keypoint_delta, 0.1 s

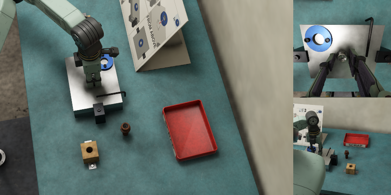R -117 1366 744, 0 100 0, 21 0 -98, 36. Base. Camera 1443, 4 90 44, 100 -4 0

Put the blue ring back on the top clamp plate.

R500498500499500507502500493
